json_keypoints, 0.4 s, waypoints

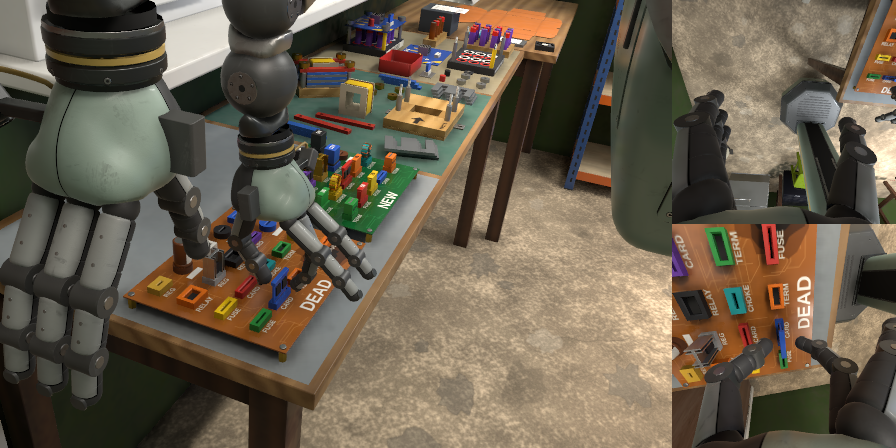R 425 -20 40, -14 0 -99, -99 3 14, 26, tips 0 -22 145, 23 102 129, 0 21 146, -23 102 129. L 399 270 216, 0 0 -100, 0 -100 0, 126, tips 0 76 145, 23 -74 147, 0 -74 147, -23 -74 147. Base. Camera 179 535 471, 27 -82 -51, -93 -36 8
{"right": {"points": [441.3, -19.8, 158.5, 447.6, -20.3, 36.5, 402.3, -18.9, 42.8], "thumb": [0.0, -22.5, 144.9], "index": [23.0, 102.3, 129.2], "middle": [0.0, 20.9, 146.3], "ring": [-23.0, 102.5, 129.1]}, "left": {"points": [399.3, 270.2, 335.7, 399.0, 197.0, 215.7, 398.9, 343.1, 215.6], "thumb": [0.0, 75.7, 144.9], "index": [23.0, -74.0, 146.6], "middle": [0.0, -74.0, 146.6], "ring": [-23.0, -74.0, 146.6]}, "base": [0.0, 0.0, 0.000]}

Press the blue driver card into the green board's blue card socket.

{"right": {"points": [441.4, -21.2, 157.1, 447.1, -21.7, 35.2, 403.0, -20.3, 41.3], "thumb": [0.0, -21.2, 145.0], "index": [23.0, 102.0, 129.6], "middle": [0.0, 20.2, 146.2], "ring": [-23.0, 102.5, 129.0]}, "left": {"points": [399.3, 269.9, 335.7, 399.1, 196.9, 215.6, 399.0, 343.0, 215.7]}}
